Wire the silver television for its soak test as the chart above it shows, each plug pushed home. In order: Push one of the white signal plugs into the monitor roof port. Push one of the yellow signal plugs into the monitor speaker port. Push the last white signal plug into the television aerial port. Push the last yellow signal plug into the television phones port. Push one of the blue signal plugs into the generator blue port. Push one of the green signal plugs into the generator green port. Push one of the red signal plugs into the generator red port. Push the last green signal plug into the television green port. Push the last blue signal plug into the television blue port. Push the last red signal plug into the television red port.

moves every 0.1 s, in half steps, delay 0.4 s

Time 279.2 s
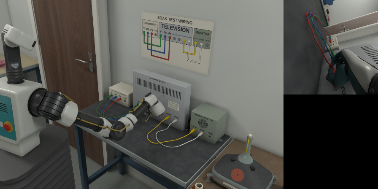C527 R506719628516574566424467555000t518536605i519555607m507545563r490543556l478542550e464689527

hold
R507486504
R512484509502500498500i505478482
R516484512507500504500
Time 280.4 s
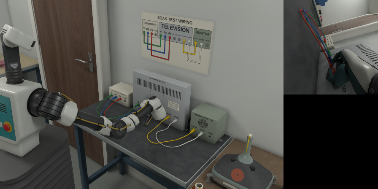C527 R508718630510564576428451550000t519537605i519556608m507545563r490543556l479542550e467686528

R511486507488504479500
R511486507488504479500
R511486507488504481500
R511486507491502486500
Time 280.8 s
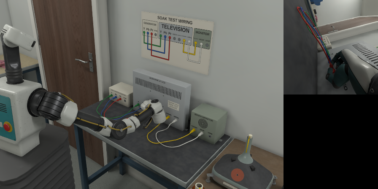C527 R508718630513562578429451550000t520537604i519556608m507545563r490543556l478542550e466688526

hold
R504490501
R499492496
R497492495
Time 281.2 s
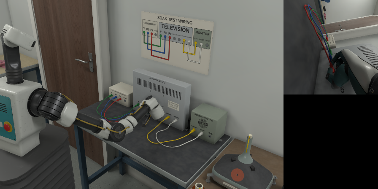C527 R508718630521566572424465555000t520537604i519556607m507545563r490543556l478542550e464690526

hold
hold
Rt501518490i503482488
Rt500506497i501493497
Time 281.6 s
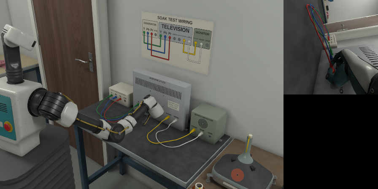C527 R508718630523566571424467555000t519537605i519556608m507545563r490543556l478542550e463691526

Rt500499500i500501500
Rt500497500i499503500
Rt500495500i499504499
Rt498483501i498518498m500499505r500498504l501498502
Rt497479508i497531507m500499506l501498505
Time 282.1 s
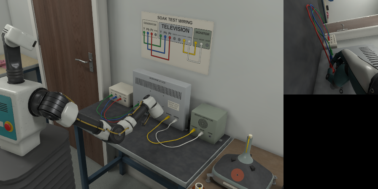C527 R508718629523566571424467556000t519535606i519557609m507545563r490543556l478542550e463691525

Rt496483509i498522508m500500507r500498507l500499504
Rt497489507i498511507m500500506l500499506
Rm500500505r500500504
Rr500500502l501499504
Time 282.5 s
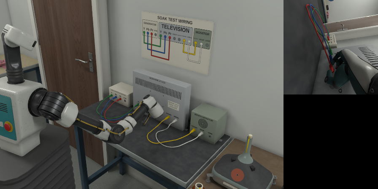C527 R509718629523566571424467556023t518521608i517574610m507544567r490541558l479540552e463691525

R497492497m500500502r500500502
R495484493r500500502l500500501
R493474484496502499500
R491468477492506498500
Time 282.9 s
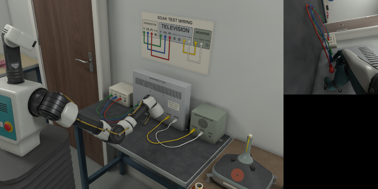C527 R508717629523566571424467555039t515510615i515583616m507544573r490541564l479539558e463691525

R484468472484512498500
R478468470476516497500
R471466465476522499500
R467464456478526499500
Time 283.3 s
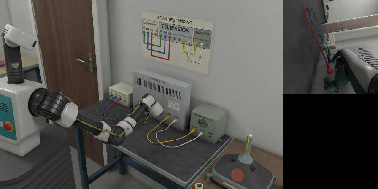C527 R508715627524567570424468557039t515510615i515585617m507544574r490541566l478539559e464692523

R459460444484528500500
R455452435489530502500
R455450428493532503500
R453448428495532503500
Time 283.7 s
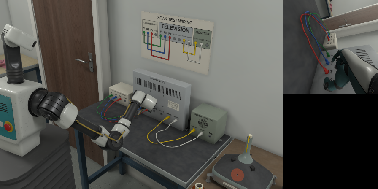C527 R503708618534578553434480572039t515510615i515585617m507544574r490541566l478539559e460698516

R452450430495532503500
R455452435495530503500
R464462449497524503500
R475474466498516502500
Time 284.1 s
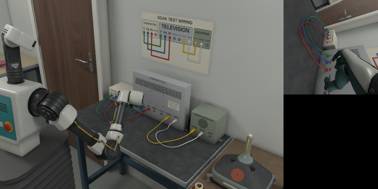C527 R494699603544581539452484586039t515510615i515585617m507544574r490541566l478539559e458703504

R485486482498508502500
hold
hold
R498496500
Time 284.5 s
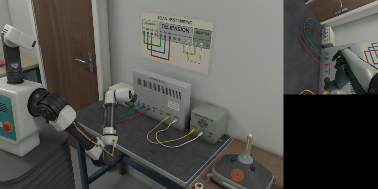C527 R487691592548582530468485594039t515510615i515585617m507544574r490541566l478539559e456705498

hold
hold
hold
hold
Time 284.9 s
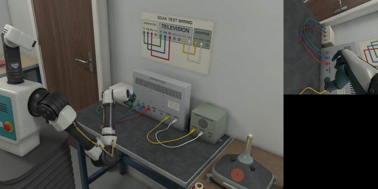C527 R487691591548583528469485594039t515510615i515585617m507544574r490541566l478539559e456705499

hold
hold
hold
hold
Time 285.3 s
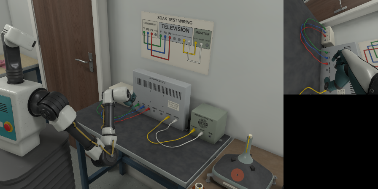C527 R487691591548583528469486594039t515510615i515585617m507544574r490541566l478539559e456705498

hold
hold
hold
hold
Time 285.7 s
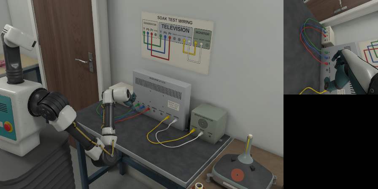C527 R487691591548583528469486594039t515510615i515585617m507544574r490541566l478539559e456705498

done
